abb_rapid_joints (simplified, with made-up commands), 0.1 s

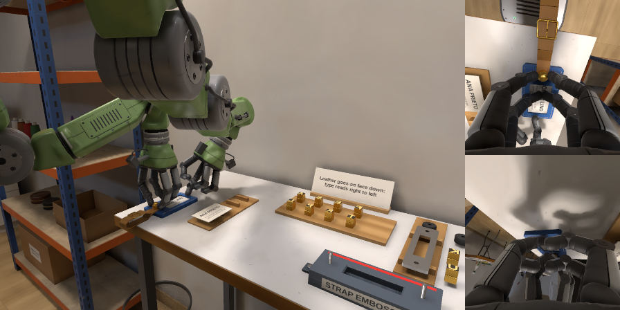R joints -25 23 31 32 159 135 -99, 431 93 22, -50 29 -82, -28 -95 -16, 0, tips 0 0 147, 18 11 109, -18 11 108, -18 -11 109. L joints -21 -23 28 109 117 151 55, 339 98 27, 0 1 -100, -12 99 1, 13, tips 19 15 146, 18 -14 146, -18 -6 144, -18 6 144. Torso joints 723. Base. Camera -103 -476 336, 76 59 -27, 61 -79 -1
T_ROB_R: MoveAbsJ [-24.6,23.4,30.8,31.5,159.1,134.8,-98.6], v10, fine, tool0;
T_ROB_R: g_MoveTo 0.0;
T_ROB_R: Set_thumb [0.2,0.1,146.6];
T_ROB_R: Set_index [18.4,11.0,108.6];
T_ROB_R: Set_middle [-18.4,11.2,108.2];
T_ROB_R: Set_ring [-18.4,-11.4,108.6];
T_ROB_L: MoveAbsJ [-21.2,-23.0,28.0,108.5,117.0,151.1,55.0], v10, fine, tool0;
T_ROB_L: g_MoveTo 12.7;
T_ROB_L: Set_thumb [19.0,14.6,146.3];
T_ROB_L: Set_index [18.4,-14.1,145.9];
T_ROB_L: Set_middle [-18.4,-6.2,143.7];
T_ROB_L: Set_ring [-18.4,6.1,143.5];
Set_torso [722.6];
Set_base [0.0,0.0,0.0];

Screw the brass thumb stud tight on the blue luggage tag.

T_ROB_R: MoveAbsJ [-24.6,23.5,29.7,31.5,159.5,133.2,-98.0], v80, fine, tool0;
T_ROB_R: Set_thumb [7.0,-4.4,150.7];
T_ROB_R: Set_index [18.4,10.9,108.7];
T_ROB_R: Set_ring [-18.4,-11.2,109.4];
T_ROB_L: MoveAbsJ [-23.0,-25.5,33.2,104.8,119.2,148.3,28.6], v300, fine, tool0;
T_ROB_L: g_MoveTo 0.0;
T_ROB_L: Set_thumb [17.9,8.2,144.3];
T_ROB_L: Set_index [18.4,-6.0,143.4];
T_ROB_L: Set_middle [-18.4,-3.7,143.2];
T_ROB_L: Set_ring [-18.4,3.6,143.0];
Set_base [-0.1,0.1,0.0];
